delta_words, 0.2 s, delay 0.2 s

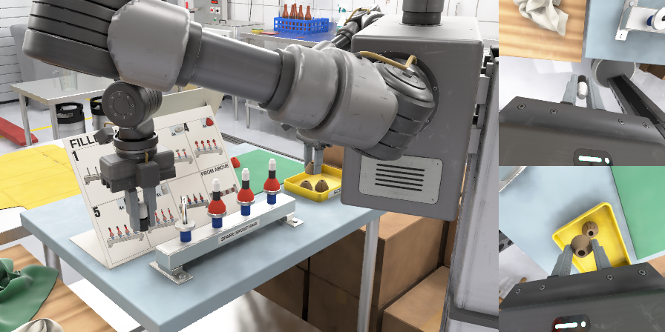R 180 536 1363, 0 100 0, -46 0 89, 36. L -180 402 776, 0 100 0, 81 0 59, 17. Base. Camera 615, 0 36 93, 100 0 0

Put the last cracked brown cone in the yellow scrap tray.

R right 55 down 12 away 61 tipaway 0 close 11 L right 0 tipaway 0 close 9 B500500500
